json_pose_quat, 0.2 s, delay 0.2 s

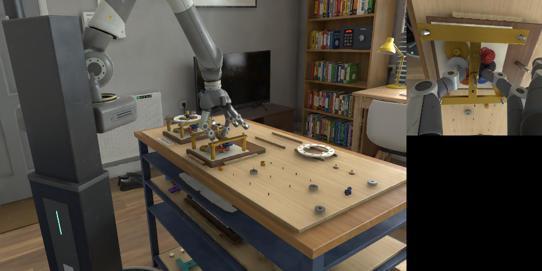R 363 -293 102, 7 -4 -100, 86 -51 8, 28, tips 0 -27 176, 30 110 169, 0 24 178, -30 114 166. Base. Camera -692 -810 461, 84 46 -30, 47 -88 -5
{"arm": {"position": [0.363, -0.293, 0.102], "rotation": [0.034, 0.869, 0.493, 0.018], "gripper": 0.028, "thumb": [0.000, -0.027, 0.176], "index": [0.030, 0.110, 0.169], "middle": [0.000, 0.024, 0.178], "ring": [-0.030, 0.114, 0.166]}, "base": [0.000, 0.000, 0.000]}

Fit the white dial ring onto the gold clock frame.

{"arm": {"position": [0.362, -0.293, 0.116], "gripper": 0.027, "thumb": [0.000, -0.026, 0.176], "index": [0.030, 0.124, 0.158], "ring": [-0.030, 0.119, 0.161]}}
